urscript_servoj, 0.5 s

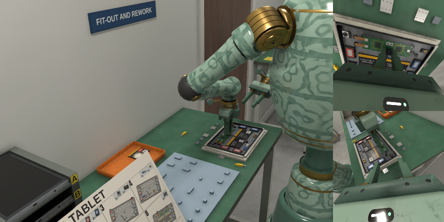R joints 48 5 -57 37 -99 86 -129, 454 28 105, -27 82 -51, 95 31 0, 50. L joints 37 39 -74 100 72 -92 -52, 347 190 40, 1 0 -100, 64 -76 0, 18. Torso joints 479. Base. Camera -778 769 717, 88 -23 -41, -28 -96 -5
servoj([0.8328, 0.0905, -0.9928, 0.6452, -1.7239, 1.4950, -2.2543]) # right
rq_move(138) # right
servoj([0.6539, 0.6887, -1.2984, 1.7523, 1.2615, -1.6014, -0.9109]) # left
rq_move(214) # left
set_torso([0.479])
set_base([0.000, 0.000, 0.0000])

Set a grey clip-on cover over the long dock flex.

servoj([0.8332, 0.0899, -0.9929, 0.6439, -1.7239, 1.4952, -2.2548]) # right
servoj([0.6427, 0.6794, -1.2996, 1.7226, 1.2427, -1.5752, -0.9265]) # left
rq_move(220) # left
set_base([0.000, 0.000, 0.0001])
